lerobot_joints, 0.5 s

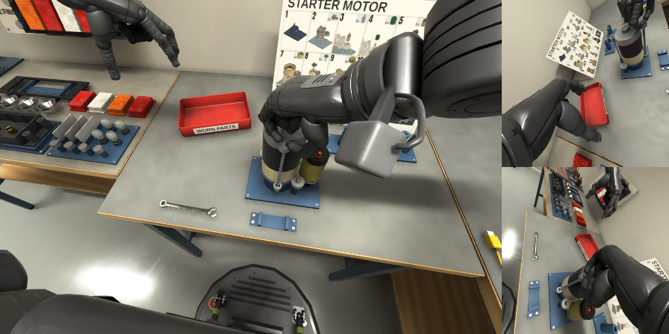R joints 115 38 -77 132 86 -66 46, 345 5 1019, 6 9 -99, 55 83 11, 3, tips 16 32 106, 18 58 108, 6 44 67, -10 41 60, -22 40 54. L joints 105 66 -63 101 111 -86 -14, 457 278 1064, 0 -1 -100, -57 82 -1, 94, tips 15 8 124, 24 -101 125, 6 -102 125, -10 -41 66, -21 -39 59. Torso joints 196. Base. Camera 139 15 1266, 53 12 -84, 17 -98 -2
{"right_j1.pos": 115.1, "right_j2.pos": 37.6, "right_j3.pos": -76.8, "right_j4.pos": 131.9, "right_j5.pos": 86.1, "right_j6.pos": -65.5, "right_j7.pos": 45.7, "right_grip.pos": 4, "right_thumb_x.pos": 15.9, "right_thumb_y.pos": 32.4, "right_thumb_z.pos": 105.9, "right_index_x.pos": 18.3, "right_index_y.pos": 57.8, "right_index_z.pos": 108.4, "right_middle_x.pos": 6.3, "right_middle_y.pos": 43.7, "right_middle_z.pos": 67.3, "right_ring_x.pos": -9.6, "right_ring_y.pos": 41.2, "right_ring_z.pos": 60.4, "right_little_x.pos": -21.8, "right_little_y.pos": 40.4, "right_little_z.pos": 54.1, "left_j1.pos": 105.5, "left_j2.pos": 66.2, "left_j3.pos": -63.1, "left_j4.pos": 101.1, "left_j5.pos": 110.6, "left_j6.pos": -85.8, "left_j7.pos": -14.1, "left_grip.pos": 98, "left_thumb_x.pos": 14.9, "left_thumb_y.pos": 7.8, "left_thumb_z.pos": 124.2, "left_index_x.pos": 24.0, "left_index_y.pos": -101.4, "left_index_z.pos": 125.4, "left_middle_x.pos": 6.1, "left_middle_y.pos": -101.6, "left_middle_z.pos": 125.1, "left_ring_x.pos": -9.6, "left_ring_y.pos": -40.7, "left_ring_z.pos": 66.1, "left_little_x.pos": -20.9, "left_little_y.pos": -39.5, "left_little_z.pos": 59.4, "t1.pos": 195.6, "forward.pos": 0.0, "left.pos": 0.0, "turn_left.pos": 0.0}

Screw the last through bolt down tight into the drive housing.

{"right_j1.pos": 98.0, "right_j2.pos": 30.2, "right_j3.pos": -64.5, "right_j4.pos": 109.5, "right_j5.pos": 120.7, "right_j6.pos": -75.9, "right_j7.pos": -30.0, "right_grip.pos": 8, "right_thumb_x.pos": 16.9, "right_thumb_y.pos": 30.3, "right_thumb_z.pos": 106.1, "right_index_x.pos": 17.3, "right_index_y.pos": 62.6, "right_index_z.pos": 107.9, "right_middle_x.pos": 6.3, "right_middle_y.pos": 43.7, "right_middle_z.pos": 72.4, "right_ring_x.pos": -9.6, "right_ring_y.pos": 39.2, "right_ring_z.pos": 63.5, "right_little_x.pos": -21.8, "right_little_y.pos": 40.4, "right_little_z.pos": 56.1, "left_j1.pos": 105.4, "left_j2.pos": 66.3, "left_j3.pos": -63.2, "left_j4.pos": 101.2, "left_j5.pos": 110.6, "left_j6.pos": -85.7, "left_j7.pos": -14.1, "left_grip.pos": 98, "left_thumb_x.pos": 14.9, "left_thumb_y.pos": 7.7, "left_thumb_z.pos": 124.3, "left_index_x.pos": 23.9, "left_index_y.pos": -100.9, "left_index_z.pos": 125.3, "left_middle_x.pos": 6.1, "left_middle_y.pos": -101.8, "left_middle_z.pos": 125.1, "left_ring_x.pos": -9.6, "left_ring_y.pos": -40.8, "left_ring_z.pos": 66.2, "left_little_x.pos": -20.7, "left_little_y.pos": -39.5, "left_little_z.pos": 59.4, "t1.pos": 196.2, "forward.pos": 0.2, "left.pos": -0.1, "turn_left.pos": 0.0}
